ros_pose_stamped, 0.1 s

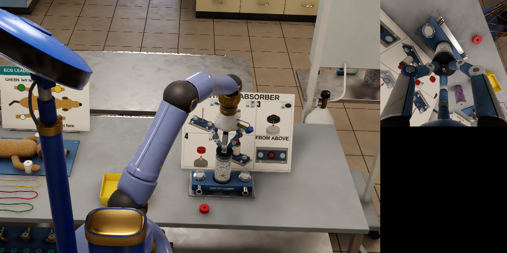R 471 -297 191, 0 0 -100, -36 93 0, 23, tips 0 -19 146, 17 10 146, -18 10 146. Base. Camera -1065 -146 1391, 81 -1 -59, 1 -100 3
pose: {position: {x: 0.4706, y: -0.2972, z: 0.1909}, orientation: {x: 0.185, y: -0.983, z: -0.001, w: 0.001}}
gripper: {position: 0.0231}
thumb: {thumb_x: 0.0000, thumb_y: -0.0185, thumb_z: 0.1457}
index: {index_x: 0.0174, index_y: 0.0098, index_z: 0.1457}
middle: {middle_x: -0.0175, middle_y: 0.0099, middle_z: 0.1457}
base: {forward: 0.0000, left: 0.0000, turn_left: 0.000}

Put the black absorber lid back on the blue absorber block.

pose: {position: {x: 0.4700, y: -0.2965, z: 0.1876}, orientation: {x: 0.185, y: -0.983, z: -0.001, w: 0.001}}
gripper: {position: 0.0084}
thumb: {thumb_x: 0.0000, thumb_y: -0.0030, thumb_z: 0.1383}
index: {index_x: -0.0025, index_y: -0.0016, index_z: 0.1338}
middle: {middle_x: 0.0015, middle_y: -0.0011, middle_z: 0.1347}
